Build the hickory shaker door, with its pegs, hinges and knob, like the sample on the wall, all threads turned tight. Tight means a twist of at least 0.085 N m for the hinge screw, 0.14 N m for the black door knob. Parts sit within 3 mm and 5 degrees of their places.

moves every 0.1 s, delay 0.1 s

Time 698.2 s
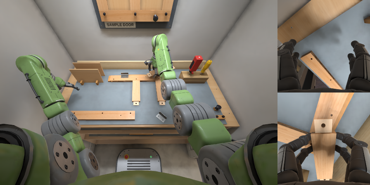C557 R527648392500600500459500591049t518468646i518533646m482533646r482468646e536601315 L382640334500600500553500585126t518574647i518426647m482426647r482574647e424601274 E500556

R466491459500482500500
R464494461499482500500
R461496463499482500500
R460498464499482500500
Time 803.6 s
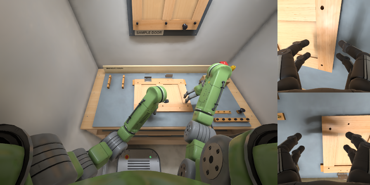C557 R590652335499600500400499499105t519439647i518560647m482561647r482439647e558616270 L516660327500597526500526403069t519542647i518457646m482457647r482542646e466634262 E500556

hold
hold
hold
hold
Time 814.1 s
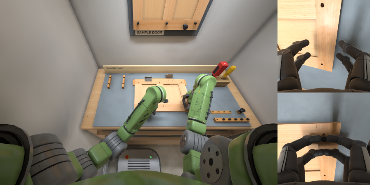C557 R582666332500600500501500400008t519489630i518513630m482506629r482494630e554618261 L517660327501597526500526403069t519542647i518457646m482457647r482542646e468634262 E500556

R501501498
hold
R500500500t500508496i500487493m500489494r500511494
R500500501t500510494i500484491m500486491r500514491
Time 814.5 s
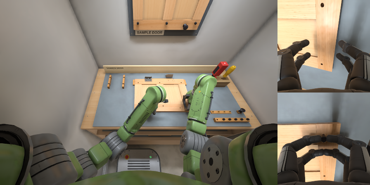C557 R583666331500600500501500400008t519489630i518513630m482506629r482494630e554618261 L517660327501597526500526403069t519542647i518457646m482457647r482542646e468634262 E500556

R499500501t500509495i500486492m500488492r500512492
R498500500t500507496i500488494m500490494r500510494
R498501499
R499502498t500505498i500491496m500492496r500508496
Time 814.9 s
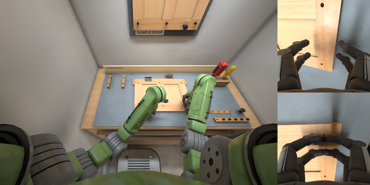C557 R582666332500600500501500400008t519489630i518513630m482506630r482494630e554618262 L517660327501597526500526403069t519542647i518457646m482457647r482542646e468634262 E500556

R499502498t500502499i500497499m500497499r500503499
Rt500499500i500500501m500501500r500499500
Rt500499500i500501500
Rt500498500i500501500m500502500r500498500
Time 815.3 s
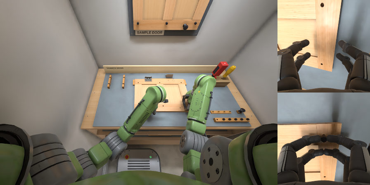C557 R582667332501600500501500400010t519487630i518514631m482507630r482493630e554619261 L517660327501597526500526403069t519542647i518457646m482457647r482542646e468634262 E500556

Rt500498500i500502500m500502500r500498500
Rt500494501i500506500m500507500r500493500
Rt500494500i500507500m500510500r500491500
Rt500497500i500504500r500492500
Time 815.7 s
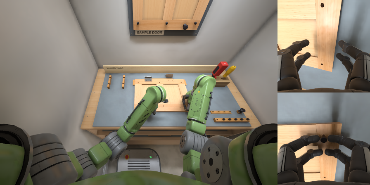C557 R582667332500600500501500400018t519483631i518517631m482511630r482489630e554619261 L517660327501597526500526403069t519542647i518457646m482457647r482542646e468634262 E500556

Ri500499500
R499497499t500501500
R499490499
R499484498
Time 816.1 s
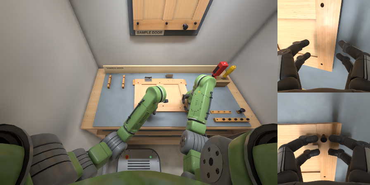C557 R582666332500600500501500400021t519481631i518518631m482518630r482483630e554619261 L517660327501597526500526403069t519542647i518457646m482457647r482542646e468634262 E500556

R499487492
R499493486
R499501489
R499507495
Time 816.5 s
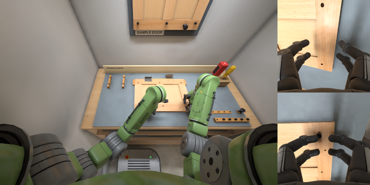C557 R582662328500600500501500400020t519482631i518518631m482518630r482482630e553617259 L517660327501597526500526403069t519542647i518457646m482457647r482542646e468634262 E500556

R499510499
R499512500
R499514499
R499515498500500501500
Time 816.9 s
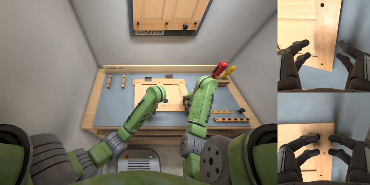C557 R582666328501600500501500400019t519483629i518518631m482518630r482482630e553619258 L517660328501597526500526403069t519542647i518457646m482457647r482542646e468634262 E500556

R499514498t500499502
R499514498t500498504
R499513497
Rt500495507
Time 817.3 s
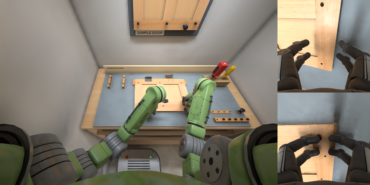C557 R583669329501600502501502400017t518485626i518518631m482518630r482482630e553621258 L517660328501597526500526403069t519542647i518457646m482457647r482542646e468635262 E500556

Rt500494509
Rt500493510
Rt500492510
Rt500490511
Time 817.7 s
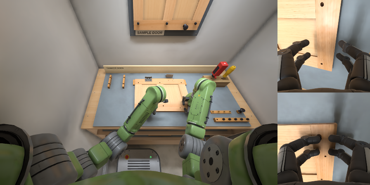C557 R583669329501600502501502400016t518486626i518518631m482518630r482482630e553621258 L517660328501596526500526403069t519542647i518457646m482457647r482542646e469635263 E500556

hold
R499510496t499489511
R499502496t499488511
R501493496t500494507i500499500m500499500r500501500
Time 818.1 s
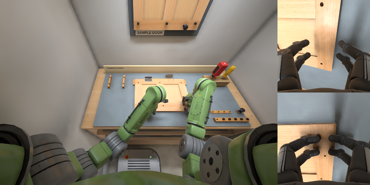C557 R583668329502600502501502400017t518485629i518518631m482518630r482482630e553621258 L517660328501596526500526404069t519542647i518457646m482457647r482542646e469635263 E500556

R509489494t500499501i500496499m500496499r500504499
R520488491t500506495i500491496m500492496r500508496
R532490486t500503497i500500501m500500501r500500501
R540494481i500503501r500497501
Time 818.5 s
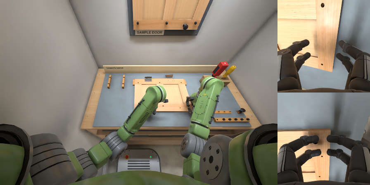C557 R589664325500600500501500400012t518484630i518513629m482513628r482487628e554618257 L517660327501597526500526403069t519542647i518457646m482457647r482542646e468634262 E500556

R543498479m500504502
R544498480
R544498480
R544498480
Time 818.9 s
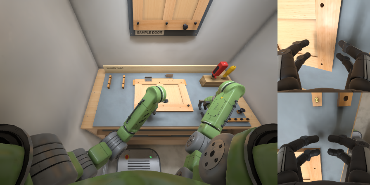C557 R605663318499600500501500400018t518483631i518517631m482516631r482483630e559616259 L517660327501597526500526403069t519542647i518457646m482457647r482542646e468634262 E500556

R544498480
R542498481
R536498483
R529499486
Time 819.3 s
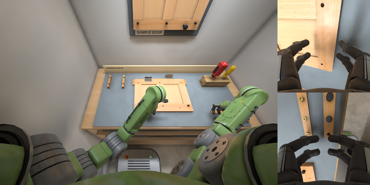C557 R627662309499600500501500400018t518483631i518517631m482517631r482483630e568614260 L516660327501597526500526403069t519542647i518457646m482457647r482542646e468634262 E500556

R517505491
R506508496
R500505499
hold
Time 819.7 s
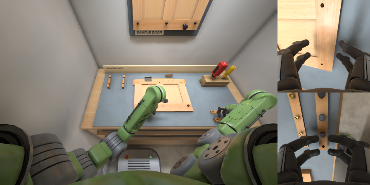C557 R634665306499600500501500400018t518483631i518517631m482517631r482483630e572614261 L516660327501597526500526403069t519542647i518457646m482457647r482542646e468634262 E500556

hold
hold
R499505500
R499510501500500499500
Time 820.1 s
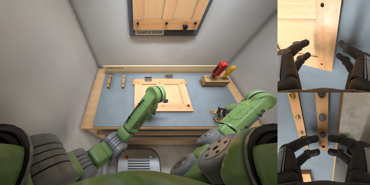C557 R634665306500600500501500400018t518483631i518517631m482517631r482483630e572614261 L516660327501597526500526403069t519542647i518457646m482457647r482542646e468634262 E500556

R499510500
R499508499
R499505499
hold
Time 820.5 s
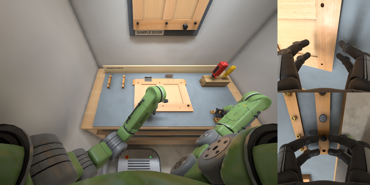C557 R634669306500600500501500400018t518483631i518517631m482517631r482483630e572616261 L516660327501597526500526403069t519542647i518457646m482457647r482542646e468634262 E500556

hold
Rt500503500i500497500m500498500r500502500
Rt500505500i500495500m500495500r500505500
Rt500505500
Rt500504500i500495500m500495500r500505500
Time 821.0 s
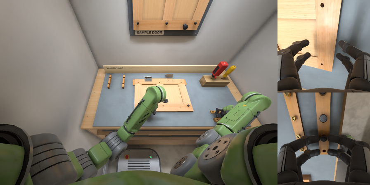C557 R634670307501600500501500400013t518486630i518515630m482515630r482485630e572616261 L516660327501597526500526403069t519542647i518457646m482457647r482542646e468634262 E500556

Rt500498500i500501500m500495500r500505500
Rm500495500r500505500
Rm500495500r500505500
Rm500495500r500505500
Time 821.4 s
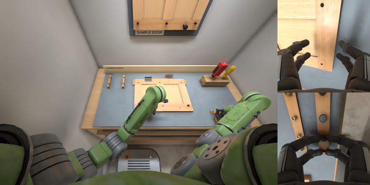C557 R634669307501600500501500400013t518486630i518515630m482509630r482491630e572616261 L516660328501597526500526403069t519542647i518457646m482457647r482542646e468635262 E500556

Rt500501500i500499500m500499500r500501500
Rt500504499i500495498m500497498r500503498
Rt500505498i500493497m500496497r500504497
hold
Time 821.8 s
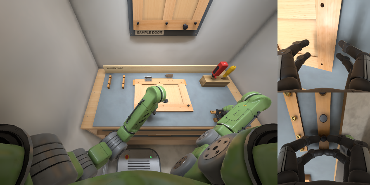C557 R634670307500600500501500400011t518487630i518514630m482507630r482493630e572616261 L516660328501597526500526403069t519542647i518457646m482457647r482542646e468634262 E500556

Ri500495498m500496498r500504498
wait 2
R499494499t500506497i500492496m500493496r500507496
R499489500t500509496i500487494m500488493r500512493
R496484503t500509495i500486493m500488492r500512492
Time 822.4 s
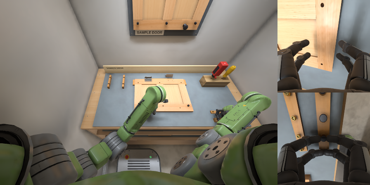C557 R634669306500600500501500400009t518488630i518513630m482506629r482494629e572616261 L516660327501597526500526403069t519542647i518457646m482457647r482542646e468634262 E500556

R492482509t500509495m500487492r500513492
R483487523i500487493m500488493r500512493
R474494536t501507496i500488494m500490494r500510494
R470498542t501504498i500493497m500494497r500506497
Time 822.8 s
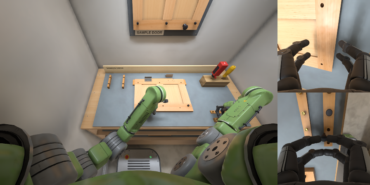C557 R630663312501600500501500400008t518488630i518513630m482506629r482494629e571613263 L516660328501597526500526403069t519542647i518457646m482457647r482542646e468634262 E500556

R469497544
R468497544t500505497i500492496m500493496r500507496
R468497544t499506496i500490495m500492495r500508495
R468498544t499507496i500489495m500490495r500510495
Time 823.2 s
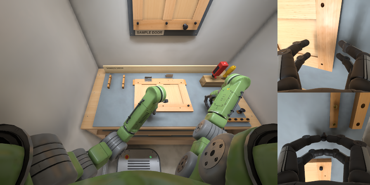C557 R617662331501600499501499400009t519488630i518513630m482506630r482494630e569613271 L516660327501597526500526403069t519542647i518457646m482457647r482542646e468634262 E500556

R469498543t500508495i500488493m500489493r500511493
R469497543t500509495i500486493m500488493r500512493
R469497544i500486492m500487491r500513491
R469497544
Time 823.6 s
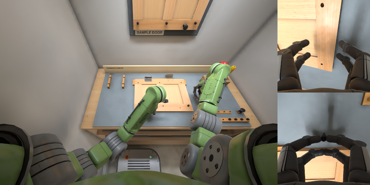C557 R603662350500600499501499400008t518488630i518513630m482506630r482494630e568611283 L516660327501597526500526403069t519542647i518457646m482457647r482542646e468634262 E500556

R468497544m500487492
R469497543
R469497543
R472497540
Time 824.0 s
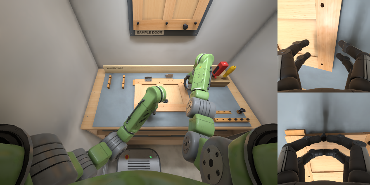C557 R589661370500600499501499400008t518488630i518513630m482506630r482494630e565606297 L516660327501597526500526403069t519542647i518457646m482457647r482542646e468634261 E500556

R475498535
R484503522
R492508510
hold
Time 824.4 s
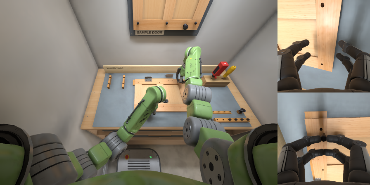C557 R579661384501600499501499400008t518488630i518513630m482506630r482494630e562600309 L517660327501597526500526403069t519542647i518457646m482457647r482542646e468634261 E500556

Rt501506497i500490496m500491495r500509495
R500499498t501504498i500494497m500495497r500506497
hold
R500500499t500505497i500492496m500493496r500507496
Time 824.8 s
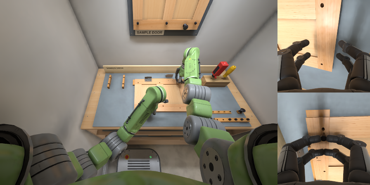C557 R579663386500600500501500400009t519488630i518513630m482506630r482494630e561600310 L517660327501597526500526403069t519542647i518457646m482457647r482542646e468634261 E500556

R505502499t499507496i500489494m500490494r500510494
R509504499
R507505499t500508496i500488494m500489494r500511494
R502503499
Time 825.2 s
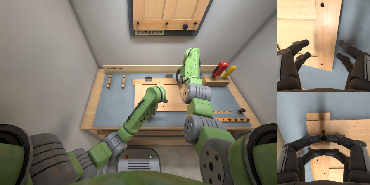C557 R581665386500600500501500400009t518488630i518513630m482506630r482494630e563600310 L517660327501597526500526403069t519542647i518457646m482457647r482542646e468634261 E500556

R499502499
R497500498
R498500497t500509495i500486493m500487492r500513492
R500500497t500510494i500485492m500486491r500514491
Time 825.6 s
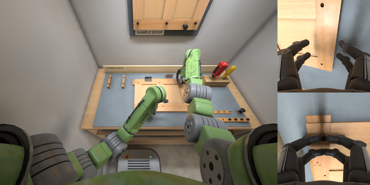C557 R582666386500600500501500400008t519488630i518513630m482506630r482494630e563600310 L517660327501597526500526403069t519542647i518457646m482457647r482542646e468634261 E500556

R501500498i500484491m500485490r500515490
R501501499t500512492i500482489m500483488r500517488
Rt500513492i500479488m500481486r500519486
R500500500t500515491i500477486m500479484r500521484
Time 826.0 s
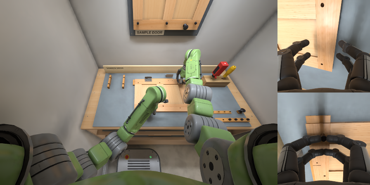C557 R582666386500600500501500400008t519489630i518513630m482506630r482494630e563600310 L517660327501597526500526403069t519542647i518457646m482457647r482542646e468634261 E500556

R499500500t500515490i500477485m500478483r500522483
R498501500
R498502499
R499502498t499511494i500481490m500483488r500517488
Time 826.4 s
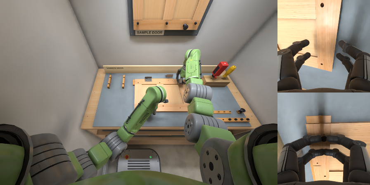C557 R582666386500600500501500400007t519489629i518513630m482506630r482494630e563600311 L517660327501597526500526403069t519542647i518457646m482457647r482542646e468634262 E500556

R500502498t500504498i500493497m500493496r500507496
Rt500499500i500500501m500500501r500500501
Rt500499500i500501500m500501500r500499500
Rt500499500i500501500m500502500r500498500
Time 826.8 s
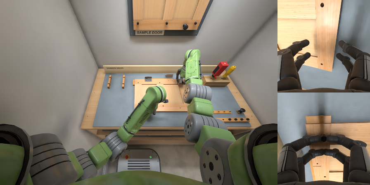C557 R582667386501600500501500400009t519488630i518513630m482506631r482494631e563600311 L517660327501597526500526403069t519542647i518457646m482457647r482542646e468634262 E500556

Rt500498500i500502500m500502499r500498499
Rt500494500i500505500m500507499r500493499
Rt500492501i500507500m500510500r500490500
Rt500496500i500505500
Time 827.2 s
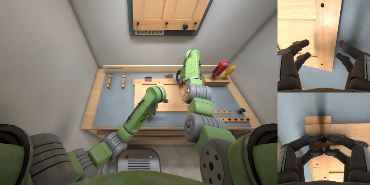C557 R582667386500600500501500400013t519486630i518515630m482508630r482492630e563600310 L517660327501597526500526403069t519542647i518457646m482457647r482542646e468634261 E500556

Rt500500501i500501500
R499497498t500502500i500498500
R499490499
R499483498
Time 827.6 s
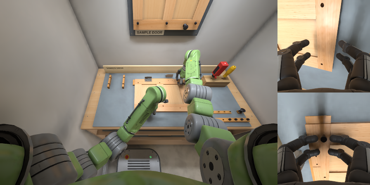C557 R582667386500600500501500400022t519481631i518520630m482517631r482482631e563600310 L517660327501597526500526403069t519542647i518457646m482457647r482542646e468634261 E500556

R499485491
R499494485
R499501488
R499506495
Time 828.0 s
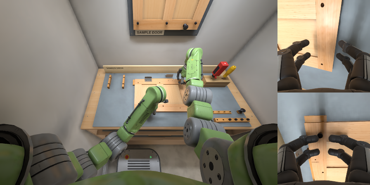C557 R582662383500600500501500400020t519482630i518518630m482518631r482482631e563602307 L517660327501597526500526403069t519542647i518457646m482457647r482542646e468634261 E500556

R499510499
R499512499
R499515498
R499517497t500498503
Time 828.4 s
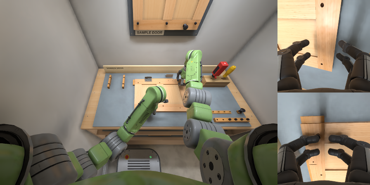C557 R582665382501600501501501400019t519484629i518518630m482518631r482482631e563603307 L517660327501597526500526403069t519542647i518457646m482457647r482542646e468634262 E500556

R499516498
R499514498t500497504
R499514496t500495506
hold
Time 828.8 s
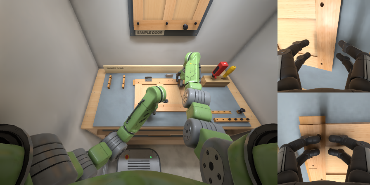C557 R582669383501600502501502400017t519486626i518518630m482518631r482482631e563605308 L517660327501596526500526404069t519542647i518457646m482457647r482542646e468635262 E500556

Rt499493508
Rt499492509
R499511496t499491510
R499501495t500490510
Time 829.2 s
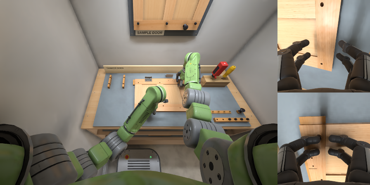C557 R583669384502600502501502400017t518486626i518518630m482518631r482482631e563605308 L517660328501596526500526404069t519542647i518457646m482457647r482542646e469635263 E500556

R500492494t500494508i500498500m500499500r500501500
R508488487t500499501i500496499m500496498r500504498e504496492 Le500501500
R517487477t500506496i500492497m500491496r500509496e507500484 Le500502500
R524490466t500503497i500500501m500500501r500500501
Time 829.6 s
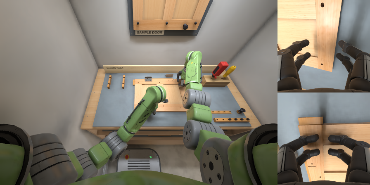C557 R584666380501600501501501400020t518481633i518517630m482517630r482483630e563605305 L517661327501597526500526403069t519542647i518457646m482457647r482542646e468635261 E500556

R529495459m500503502r500497502
R532497457t500498501
R532498458
R532499459m500501500
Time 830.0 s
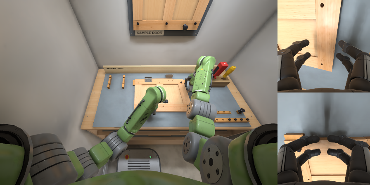C557 R596664365500600501501501400016t518484630i518516631m482516631r482484631e567610293 L517661327501597526500526403069t519542647i518457646m482457647r482542646e468635262 E500556

R533500459
R533499459
R532498458
R532498458
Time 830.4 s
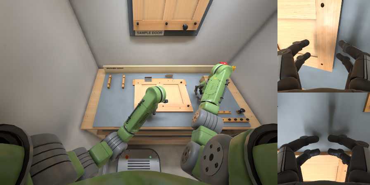C557 R611664347500600501501501400017t518483630i518517631m482517631r482483631e570612281 L516661327501597526500526403069t519542647i518457646m482457647r482542646e468635262 E500556

R532499458
R532499458
R532499459
R532498459
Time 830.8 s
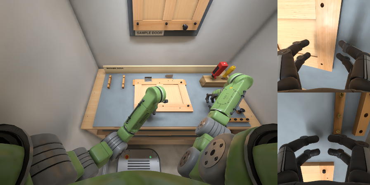C557 R625663329500600501501501400018t518483630i518517631m482517631r482483631e574613272 L516661327501597526500526403069t519542647i518457646m482457647r482542646e468635262 E500556

R531498459500500500500
R529498462
R525500467
R515504479
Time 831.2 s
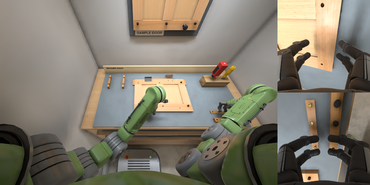C557 R639663312500600501501501400018t518483630i518517631m482517631r482483631e578612265 L516661327501597526500526403069t519542647i518457646m482457647r482542646e468635262 E500556

R506508490
R502506497
hold
hold
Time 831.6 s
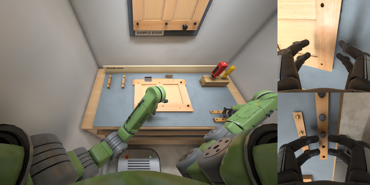C557 R644666306500600501501501400018t518483630i518517631m482517631r482483631e580613264 L516661327501597526500526403069t519542647i518457646m482457647r482542646e468636262 E500556

hold
R499504499
R499508500
R499509500
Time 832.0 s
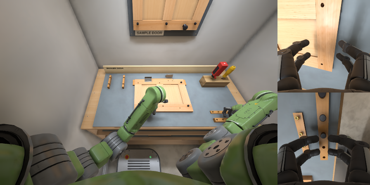C557 R644666306500600501501501400018t518483630i518517631m482517631r482483631e580614264 L516661327501597526500526403069t519542647i518457646m482457647r482542646e468635262 E500556

R499508500
R498505500
R498501499
hold
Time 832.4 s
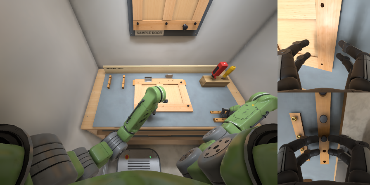C557 R644670307500600500501500400018t518483630i518517631m482517631r482483631e579615264 L516661327501597526500526403069t519542647i518457646m482457647r482542646e468635262 E500556

R499500499499501500500t500503500i500497500m500497500r500503500
Rt500505500i500495500m500495500r500505500
R499500499500500500500r500501499
Rt500504500i500498500m500495500r500500499
